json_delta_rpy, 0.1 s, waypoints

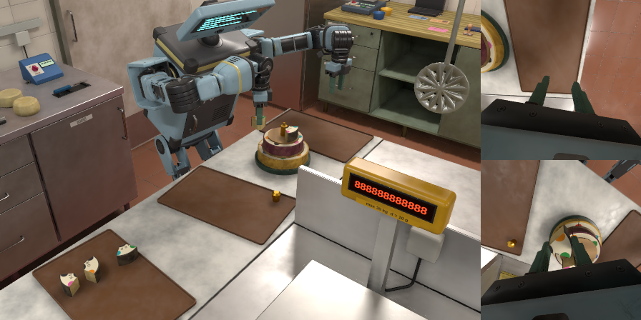R 393 -28 208, 0 0 -100, -77 64 0, 40. L 426 384 212, 0 0 -100, 1 100 0, 44. Base. Camera 1477 -1093 1003, -63 56 -54, 67 74 -1

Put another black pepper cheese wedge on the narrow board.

{"right": {"position": {"x": -2.4, "y": 60.2, "z": 0.0}, "rotation": {"roll": 0.0, "pitch": 0.0, "yaw": 4.0}, "grip": 0.34}, "left": {"position": {"x": -0.2, "y": -0.5, "z": 0.8}, "rotation": {"roll": -0.3, "pitch": 0.1, "yaw": 0.0}}, "base": {"forward": 0.0, "left": -0.2, "turn_left": 0.0}}
